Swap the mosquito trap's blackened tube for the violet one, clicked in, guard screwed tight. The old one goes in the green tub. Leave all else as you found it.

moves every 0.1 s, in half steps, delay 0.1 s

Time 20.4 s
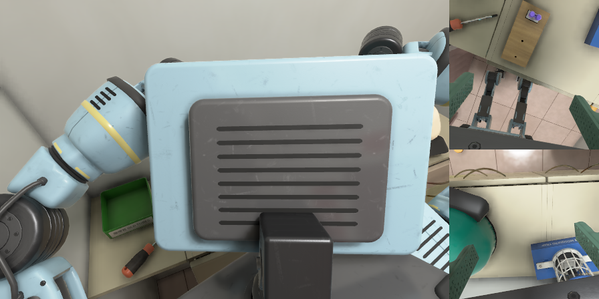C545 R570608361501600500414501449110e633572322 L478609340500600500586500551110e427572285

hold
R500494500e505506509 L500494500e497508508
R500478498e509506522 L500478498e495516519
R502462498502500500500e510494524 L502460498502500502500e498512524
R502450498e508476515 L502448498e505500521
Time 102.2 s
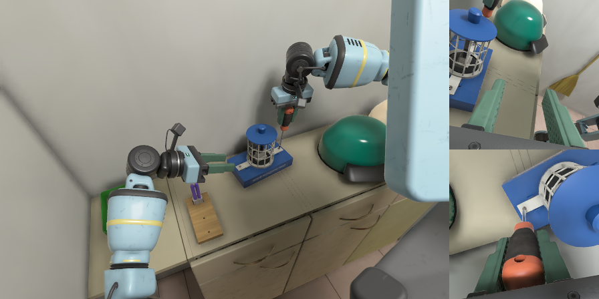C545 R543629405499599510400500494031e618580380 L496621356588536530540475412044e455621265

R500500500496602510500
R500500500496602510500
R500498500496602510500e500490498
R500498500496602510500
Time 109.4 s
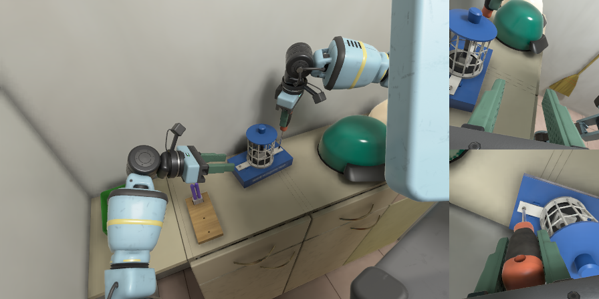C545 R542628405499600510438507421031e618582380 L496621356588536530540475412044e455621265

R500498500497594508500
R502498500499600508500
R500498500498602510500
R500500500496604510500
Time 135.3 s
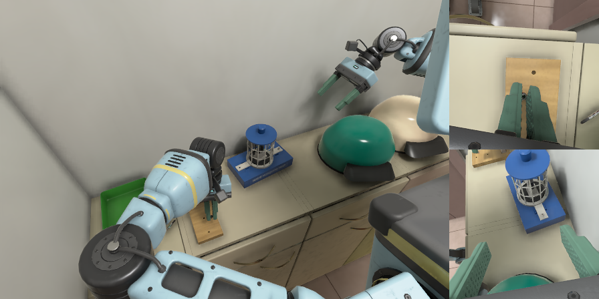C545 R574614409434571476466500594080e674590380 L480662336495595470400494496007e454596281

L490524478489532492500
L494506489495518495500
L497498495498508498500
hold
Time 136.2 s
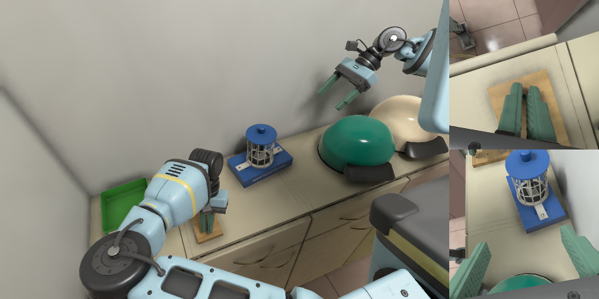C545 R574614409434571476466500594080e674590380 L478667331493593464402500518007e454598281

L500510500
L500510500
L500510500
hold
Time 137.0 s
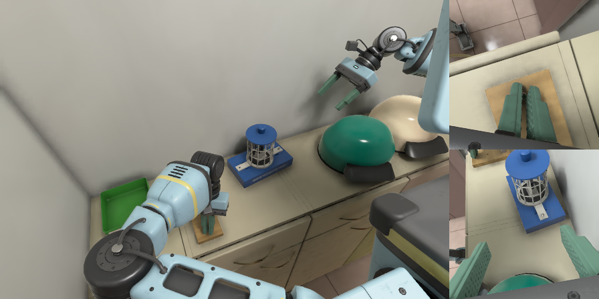C545 R574614409434571476466500594080e674590380 L477669331493593464402499518007e454599281

hold
L500500500498500500513
hold
hold
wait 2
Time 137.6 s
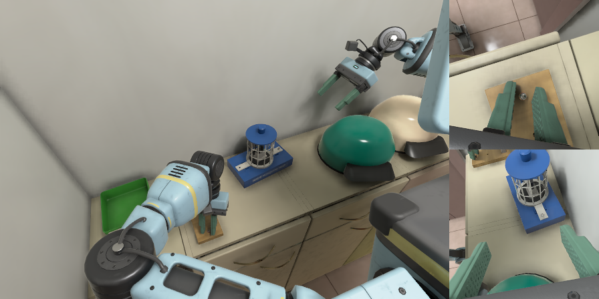C545 R574614409434571476466500594080e674590380 L478669331493592463402500518020e454599281

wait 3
L500492500
L502482500502498502500
L508468501501492504500
L518460501503482509500
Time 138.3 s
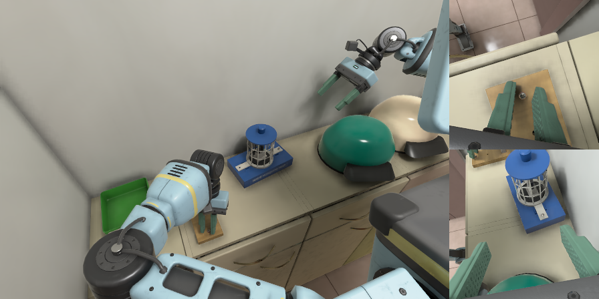C545 R574614409434571476466500594080e674590380 L478667331492593463401498517020e454597281

L542458505509458518500e503478509
L562460506513436529500e505474517
L572464506515424531500e510470526
L572468506517422531500e513470531
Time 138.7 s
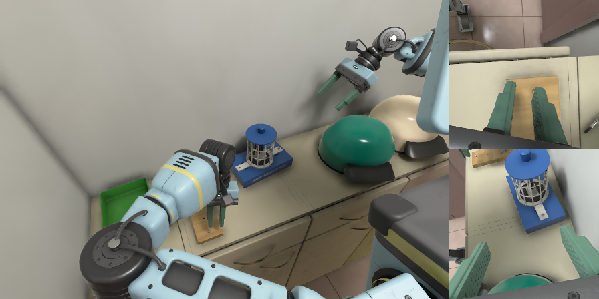C545 R574614409434571476466500594080e674590380 L488658332490594467404483480020e456592285

L572470508517420529500e516474535
L571472512517418529500e521476542
L570474518520416528500e527474547
L571480526522414526500
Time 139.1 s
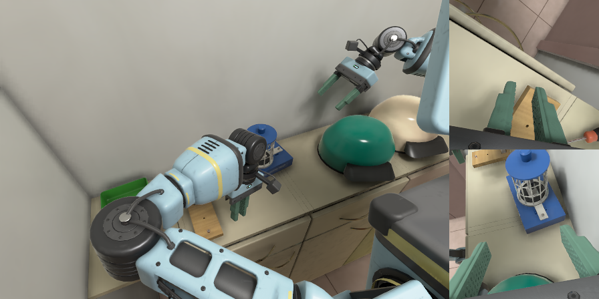C545 R574614409434571476466500594080e674590380 L504651334487595473439471426020e460586294

L570482532522412526500
L568486544524408526500
L566490556526406525500e554474566
L566496566527402523500e562472567
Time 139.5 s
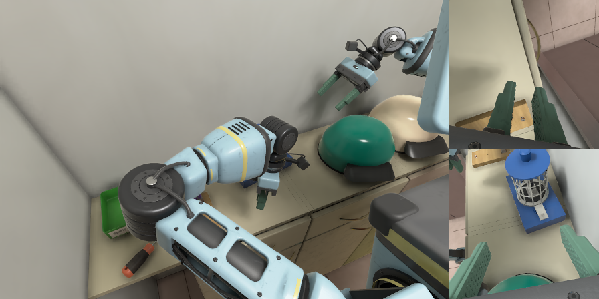C545 R574614409434571476466500594080e674590380 L519648343483597480505481402020e470581308

L565498572529400521500e568478566
L564500576531398519500e569484560
L564500576534398518500e574488557
L558502577534398516500e575488551
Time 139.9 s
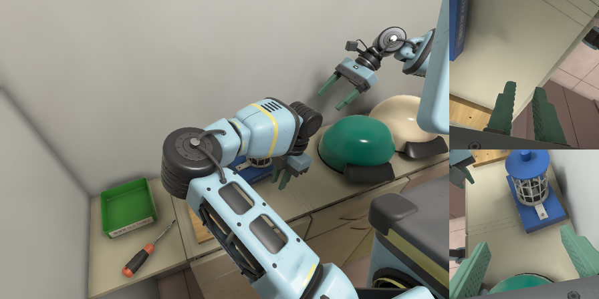C545 R574614409434571476466500594080e674590380 L532647357480597487566503425020e481578319

L551504582534398514500e574492545
L538502586535400512500e571496538
L528506588537400510500e564502531
L517510592539398507500e562512531
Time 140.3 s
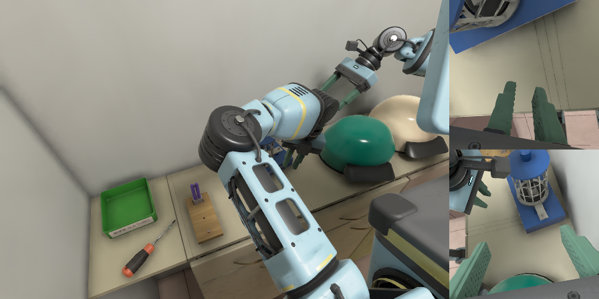C545 R574614409434571476466500594080e674590380 L544648377476597495597524506020e502576331

L506512596538400504500e558518526
L496516595538404502500e555522523
L488522585536412502500e549528520
L481532568531426499500e534534516
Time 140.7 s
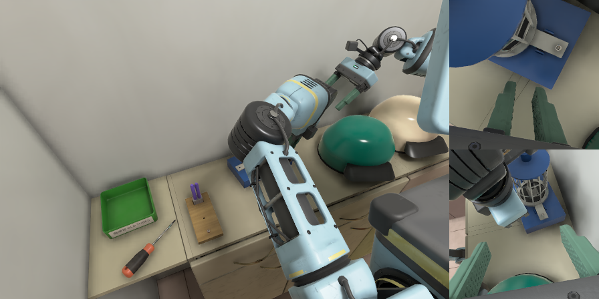C545 R574614409434571476466500594080e674590380 L545651397473596503564516575020e515581337

L474542548525442498500e520534512
L478536533518460499500
L488516522512474500500
L498504512506488499500
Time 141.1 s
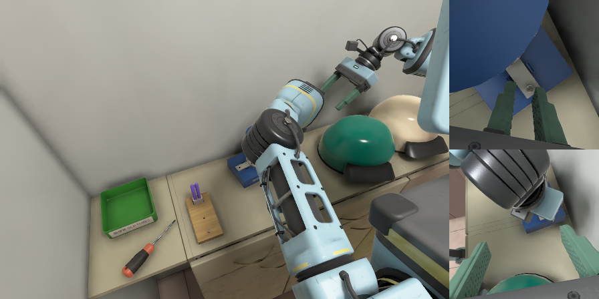C545 R574614409434571476466500594080e674590380 L541658407471596508530501595020e519587338

L501500504502496500500
hold
hold
L498500500
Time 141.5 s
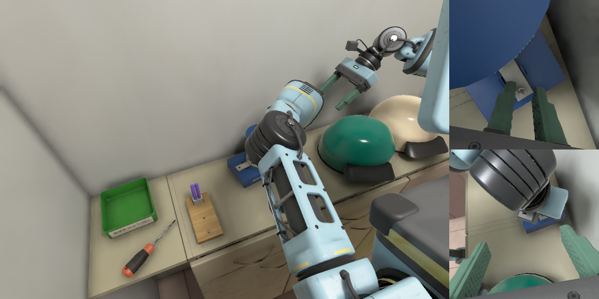C545 R574614409434571476466500594080e674590380 L541658408471595508526500597020e519588339

hold
L500502500
L500508500500502500500
L500514498
L498518498
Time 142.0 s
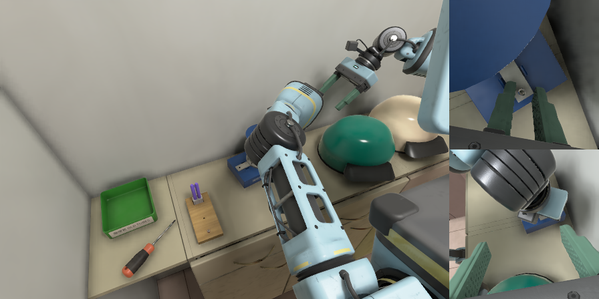C545 R574614409434571476466500594080e674590380 L541660408471595509527500596020e519588339

L500518500
L500514500
L500508500
hold
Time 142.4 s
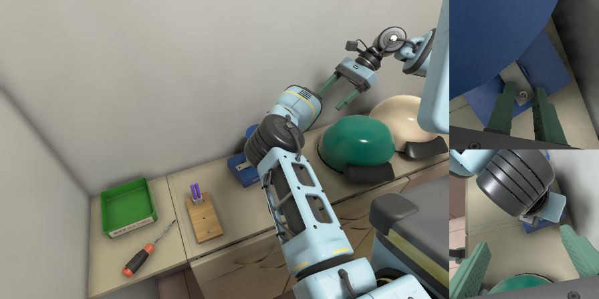C545 R574614409434571476466500594080e674590380 L541663408471595509527500596020e519590339

hold
L500500500500500500495
hold
L500500500500500500495
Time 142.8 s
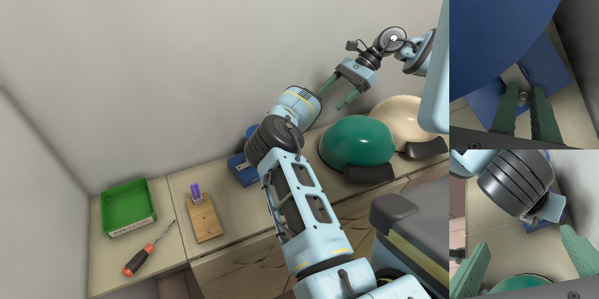C545 R574614409434571476466500594080e674590380 L541663408471595509527500596015e519590339

hold
L500500500500500500497
hold
hold
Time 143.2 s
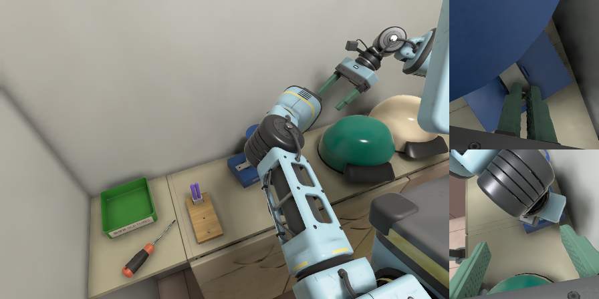C545 R574614409434571476466500594080e674590380 L541663408471595509527499596008e519590339

L500500500500500500497
hold
hold
L500492500
L500480498
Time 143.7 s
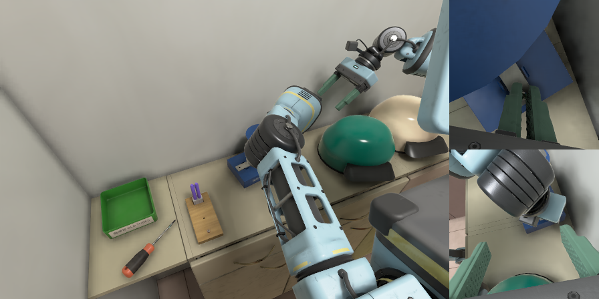C545 R574614409434571476466500594080e674590380 L541663408471595509527500596007e519590339

L503466492
L507460483500498500500
L515464460500494498500e479456490
L523474437500490498500
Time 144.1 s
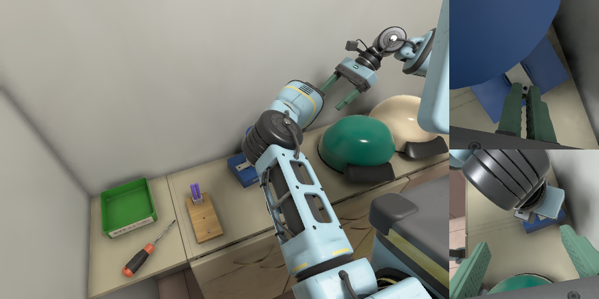C545 R574614409434571476466500594080e674590380 L542657406471595509526499596007e517586338

L522484418498486500500
L513488411498484500500
L495492412500484498500
L476496415500484498500e446468471
